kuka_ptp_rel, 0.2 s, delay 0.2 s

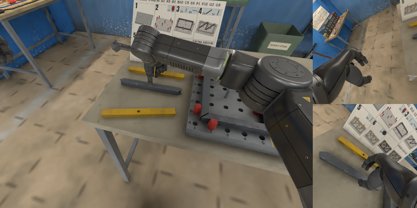R joints 98 6 -87 72 53 -87 80, 624 17 61, 0 0 -100, 97 -25 0, 37, tips 15 21 125, 24 73 126, 7 73 126, -10 40 66, -22 39 59. L joints 147 73 -110 110 83 -88 50, 463 390 233, 0 0 -100, -96 -29 0, 40, tips 15 -19 125, 24 -74 125, 6 -74 126, -10 -40 66, -22 -39 59. Torso joints 207. Base. Head 0 41. Camera 142 3 440, 67 0 -74, 0 -100 0

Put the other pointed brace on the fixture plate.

R: PTP_REL {A1 -1.03, A2 0.05, A3 -0.42, A4 0.10, A5 -0.82, A6 0.66, A7 0.49}
R: GRIP(37.2)
L: GRIP(39.8)
